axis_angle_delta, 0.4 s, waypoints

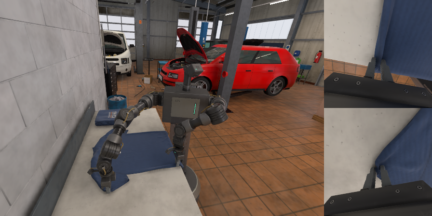R 663 -423 14, 0 0 -100, -95 -31 0, 15. L 406 -33 15, 0 0 -100, -95 -30 0, 15. Base. Camera 1236 -92 805, -91 -7 -40, -10 99 4

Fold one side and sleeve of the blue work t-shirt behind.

right position: -0.6 -0.2 -0.2; rotation: -0.85 0.50 0.14 0.2; gripper: 0.6
left position: -0.6 -0.2 -0.1; gripper: 0.6
base: 0.0 0.0 0.0
